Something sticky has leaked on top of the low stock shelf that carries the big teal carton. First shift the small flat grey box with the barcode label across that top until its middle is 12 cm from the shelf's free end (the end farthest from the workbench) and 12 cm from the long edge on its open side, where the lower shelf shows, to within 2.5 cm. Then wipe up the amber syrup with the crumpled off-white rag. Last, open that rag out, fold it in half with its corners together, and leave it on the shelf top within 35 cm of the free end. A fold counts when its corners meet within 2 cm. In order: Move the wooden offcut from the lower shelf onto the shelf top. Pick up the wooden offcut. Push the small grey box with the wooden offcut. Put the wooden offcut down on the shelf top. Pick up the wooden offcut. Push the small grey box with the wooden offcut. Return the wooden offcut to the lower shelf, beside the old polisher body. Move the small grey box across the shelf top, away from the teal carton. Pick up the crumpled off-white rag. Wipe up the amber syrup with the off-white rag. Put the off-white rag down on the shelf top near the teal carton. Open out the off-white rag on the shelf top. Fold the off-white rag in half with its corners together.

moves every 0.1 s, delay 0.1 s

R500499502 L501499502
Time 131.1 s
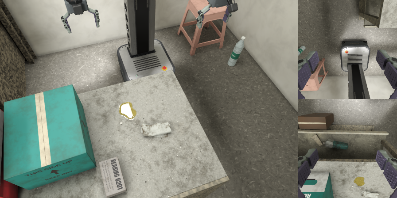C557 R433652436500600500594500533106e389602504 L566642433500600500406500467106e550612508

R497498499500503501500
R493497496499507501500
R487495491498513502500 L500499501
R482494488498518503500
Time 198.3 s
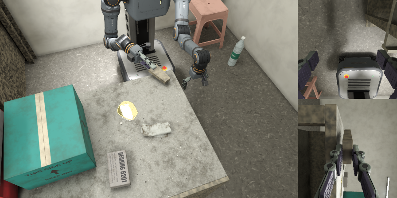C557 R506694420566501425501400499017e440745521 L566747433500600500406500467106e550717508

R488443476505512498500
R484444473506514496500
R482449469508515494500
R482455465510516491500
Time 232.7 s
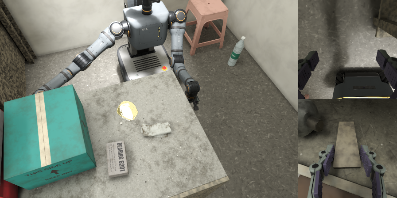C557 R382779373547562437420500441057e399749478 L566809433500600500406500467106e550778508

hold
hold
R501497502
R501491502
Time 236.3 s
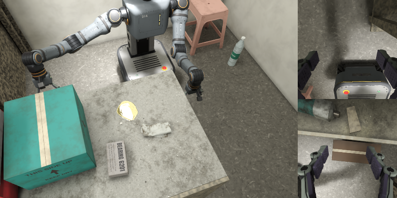C557 R380732397517591463409500459074e390720486 L566781433500600500406500467106e550754508

R500473501e501475499 L500474501e500474499
R500473501e501475499 L500473501e500473499
R500472501e501475498 L500472501e500473499
R501473501e501475498 L500473500e500473499
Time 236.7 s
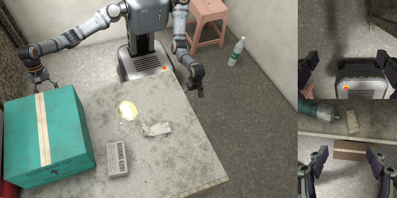C557 R380722397517591463409500459074e390711486 L566772433500600500406500467106e550745508

R501474501e501476499 L500474500e500473499
R501474502e501476499 L500475501e501474499
R501475502e500476500 L501475501e500475500
R500474502e501476499 L501474501e500475499
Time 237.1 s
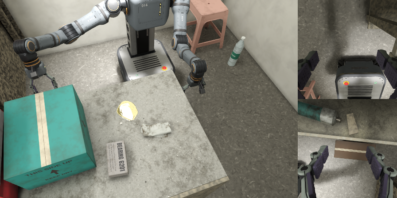C557 R380713397517591463409500459074e390702486 L566763433500600500406500467106e550735507

R500474501e501476499 L501474501e501474499
R500474501e501476498 L500474501e500474499
R501475501e501476499 L500476501e500474500
R501477502e499476501 L500478501e500475500
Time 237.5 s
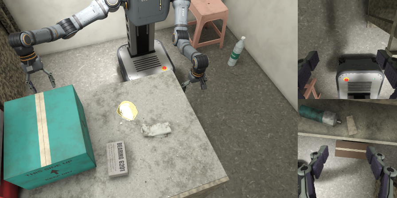C557 R380705397517591463409500459074e390693486 L566754433500600500406500467106e550727508

R501481502e498478503 L500482501e500478501
R501487502e499485502 L500488501e500484500
hold
hold
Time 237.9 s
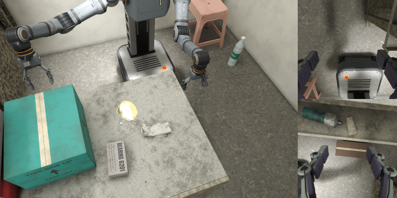C557 R380699397516591463409500459074e389685488 L566749433500600500406500467106e550719508

hold
hold
R503498502500500500503 L501497501
R513497499499498500500
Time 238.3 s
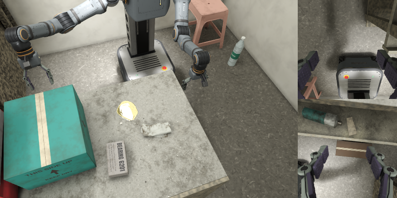C557 R380699397517591463409500459074e389685488 L566749433500600500406500467106e550719508

R527496495499496501505
R544495492498493501500
R556493491497492501500
R562491493496491501500
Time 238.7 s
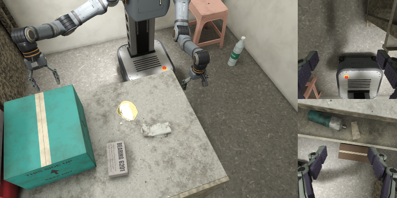C557 R390698395518591462411498454079e391687486 L566749433500600500406500467106e550719508

R563489494496491501504 L500499501
R563486496495491500500
R563485497494492499500
R563483498492493499500
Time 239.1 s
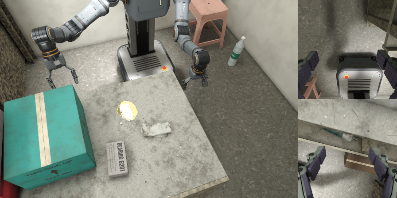C557 R412694392521589460416495445083e397692481 L566749433500600500406500467106e550719508

R562482498491494498503
R562479496490495496500
R560477494489496494500
R559475489488497492500
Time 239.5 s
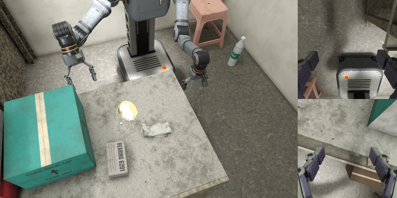C557 R435688391526584452420490440086e405697476 L566749433500600500406500467106e550719508

R556474483486499490504
R551473474485502487500
R545475466485504485500
R536478457486506484500
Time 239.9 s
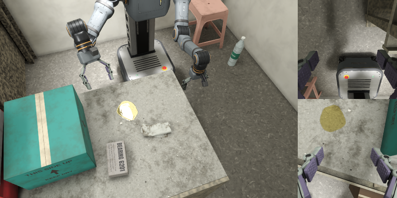C557 R454679384536571439419491442090e417701470 L566749433500600500406500467106e550719508

R529483450486508484500
R521490444487510485500
R515497440487512487500
R510506439488513489500
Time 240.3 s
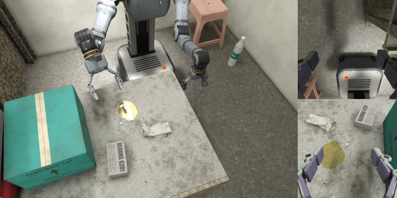C557 R464674366541553426413499451090e430701465 L566749433500600500406500467106e550719508

R507513440488513491500
R505522443488513494500
R505528447489513496500
R506531456490511499500
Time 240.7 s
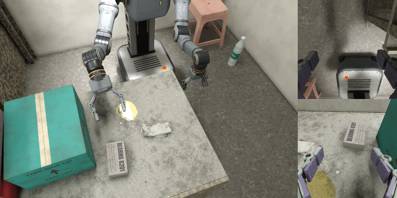C557 R468679344534539414407503464090e440700462 L566749433500600500406500467106e550719508

R506527468492508500500
R504518483494505501500
R500508494497503501500
hold
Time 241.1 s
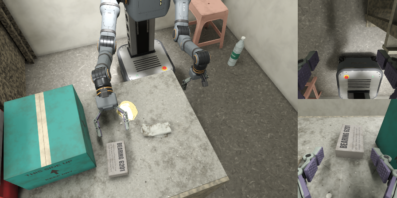C557 R470688333527531409404501472090e447699461 L566749433500600500406500467106e550719508

hold
hold
hold
R500499501
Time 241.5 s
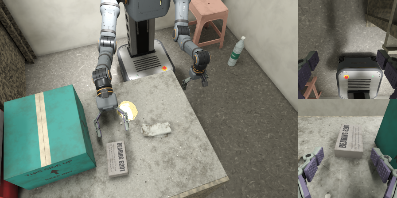C557 R470688333526531408404500473090e447699462 L566749433500600500406500467106e550719508

R500501498500501500500
R501504494499502500500
R502508489498504499500
R503510485497505499500
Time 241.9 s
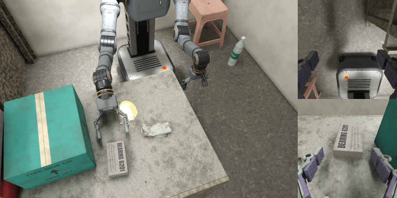C557 R470690332524530408403500474090e448699461 L566749433500600500406500467106e550719508

R503510484497506499497
R503507485
R503504489499503500495
R502502492499502501500
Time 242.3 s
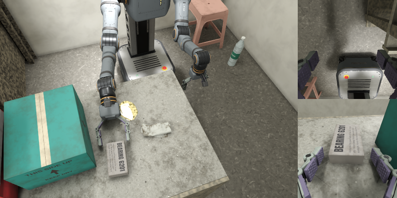C557 R470694325519527406402501480088e452693460 L566749433500600500406500467106e550719508

R502501495
hold
hold
hold
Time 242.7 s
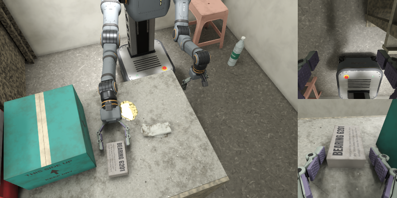C557 R471694323518527405402500481085e454686458 L566749433500600500406500467106e550719508

R500498503500501500478
hold
hold
hold
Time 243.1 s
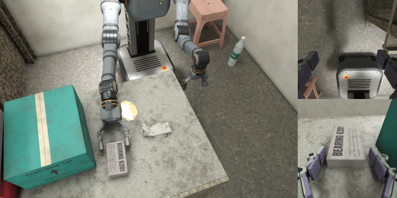C557 R471694323517527405402500482080e454686458 L566749433500600500406500467106e550719508

hold
hold
hold
hold
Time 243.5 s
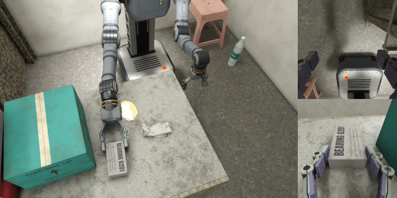C557 R471694323517527405402500482069e454686458 L566749433500600500406500467106e550719508

hold
hold
R499499504
hold
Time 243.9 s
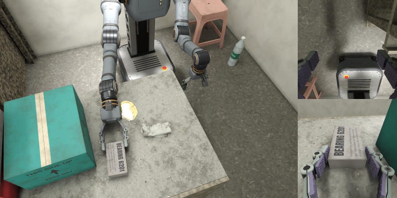C557 R471694323517527405402500482069e454686458 L566749433500600500406500467106e550719508

hold
hold
hold
R498498507500498500500
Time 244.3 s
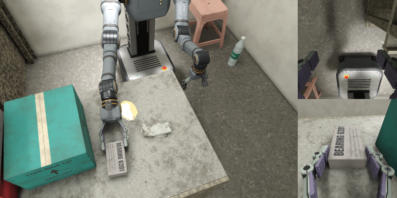C557 R471694323517527405402500482069e454687458 L566749433500600500406500467106e550719508

R496498512500497500500
R494498518500495500500
R493498523499495500500
R492497527499494500500
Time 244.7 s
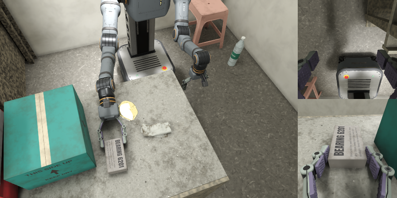C557 R469694327521527406402500478070e451694460 L566749433500600500406500467106e550719508

R490497529500494500500
R490497529499494499500
R490497528499495499500
R490497527499495499500
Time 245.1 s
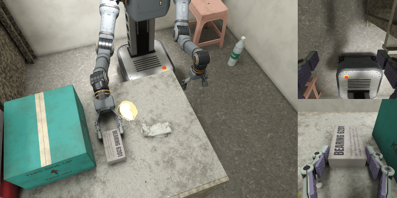C557 R465694336528527408404500471070e443706464 L566749433500600500406500467106e550719508

R490497526500495500500
R491497522500496500500
R493497518499497500500
R496497511
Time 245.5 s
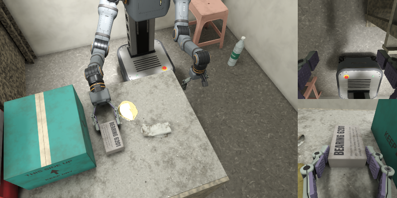C557 R462694345532528410406500466069e435712469 L566749433500600500406500467106e550719508

hold
hold
hold
R501497501499500499516
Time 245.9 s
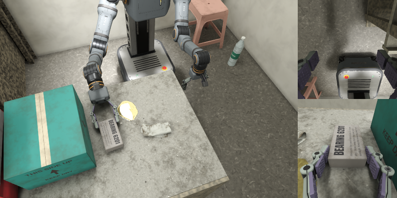C557 R461694347533527410406500465069e432714471 L566749433500600500406500467106e550719508

hold
hold
R500499502500500500500
hold
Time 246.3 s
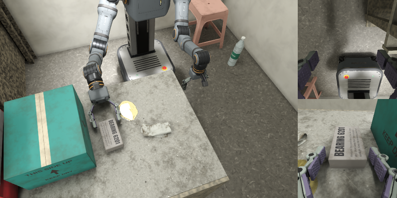C557 R461694347534526410406500465086e432714471 L566748433500600500406500467106e550719508

hold
R502498496503500502500
R505497488509499504500
R509497480515499505500
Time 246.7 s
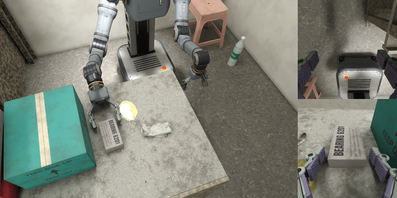C557 R461694346533529410406500465086e432713471 L566749433500600500406500467106e550719508

R510498478517499506500
R509501481517500506497
R507503484515500506497
R506504490512500505500
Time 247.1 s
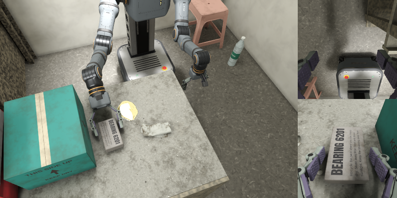C557 R464694338532548418407501464086e442698461 L566749433500600500406500467106e550719508

R504502495
hold
hold
R500498502500500500482
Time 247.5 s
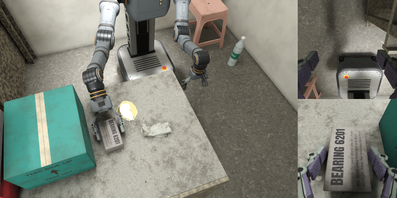C557 R465696335530556423407500464083e447686458 L566749433500600500406500467106e550719508

hold
hold
hold
hold
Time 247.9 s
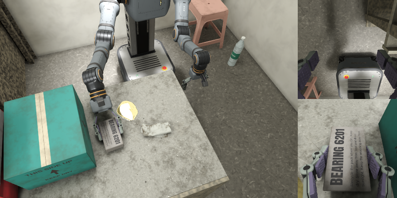C557 R465696335530556423407500464070e447686458 L566749433500600500406500467106e550719508

hold
hold
hold
hold
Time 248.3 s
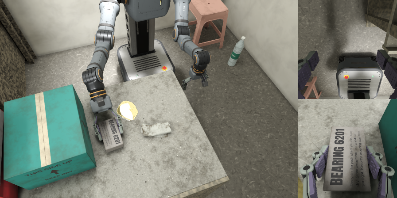C557 R465696335530556423407500464070e447686458 L566749433500600500406500467106e550719508

hold
R501498501
hold
hold
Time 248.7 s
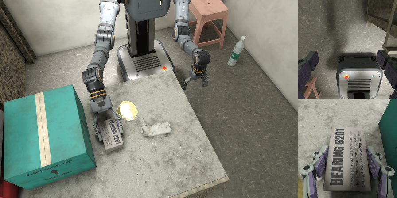C557 R466696335530556423407500464070e447686458 L566749433500600500406500467106e550719508

hold
hold
R501489504
R501481507500499500500
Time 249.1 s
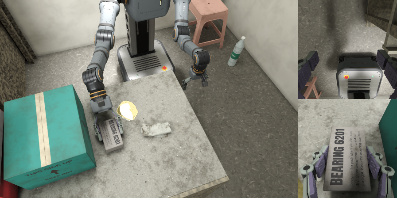C557 R466696335530556423407500464070e447686458 L566749433500600500406500467106e550719508

R501472509499498500500
R501471509499498500500
R501480507
R501489504500499500500
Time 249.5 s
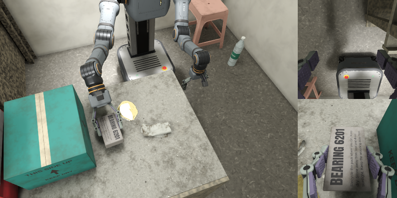C557 R466688337532556423408500462070e446685458 L566748433500600500406500467106e550719508

hold
hold
hold
R508497510500498500500
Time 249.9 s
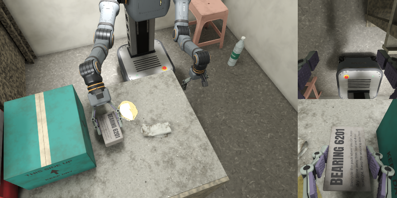C557 R466687337532556424408500461070e446684457 L566749433500600500406500467106e550719508

R517497518500496500500
R527497529500494500500
R533497535499492500500
R537497539500491500500
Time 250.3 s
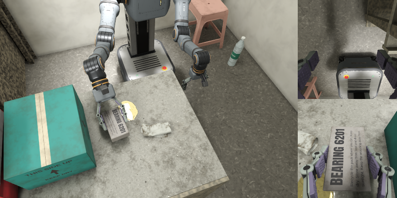C557 R472686344536556425410500457070e446690459 L566749433500600500406500467106e550719508

R539497540500491500500
R539498540500491500500
R539498540500491500500
R538499540500491499500
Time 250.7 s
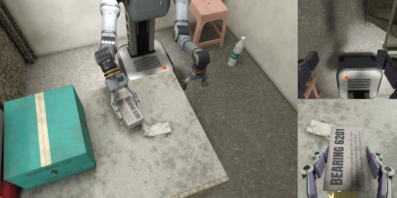C557 R485686357543555429414499448070e448701462 L566749433500600500406500467106e550719508

R538499540501492499500
R538501539501493500500
R538501539501494500500
R539501539500494500500
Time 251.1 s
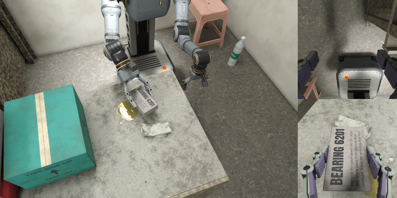C557 R498686371549556433419500441070e452709466 L566749433500600500406500467106e550719508

R537502539500495500500
R533507534500495500500
R526513527
R518518518
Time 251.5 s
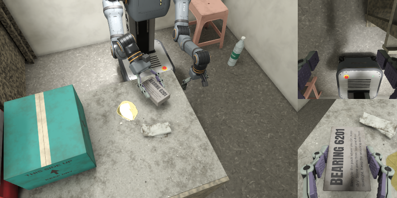C557 R510688384553555436423500436070e461716471 L566749433500600500406500467106e550719508

R511519512
R505515506
R502509504
R500504502
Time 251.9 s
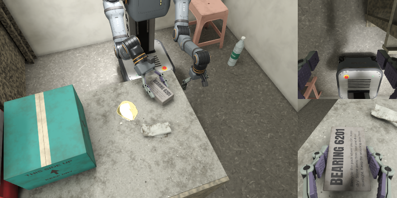C557 R514695387554556436424500436070e465721477 L566749433500600500406500467106e550719508

R500501501500500500518
hold
hold
hold
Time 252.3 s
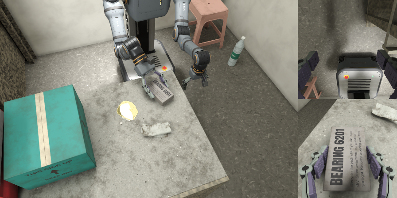C557 R514696387554556437424500436076e464722477 L566749433500600500406500467106e550719508

hold
hold
hold
hold
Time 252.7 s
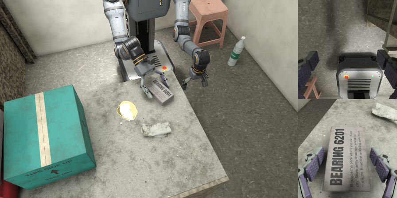C557 R514696387554556436424500436088e464722477 L566749433500600500406500467106e550719508

hold
hold
R500500501
hold
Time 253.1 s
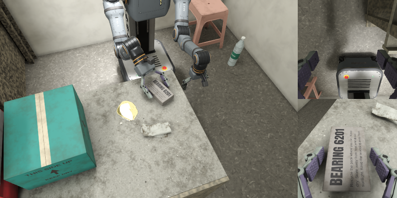C557 R514696387554556436424500436088e464722477 L566749433500600500406500467106e550719508

hold
R500498500
hold
hold
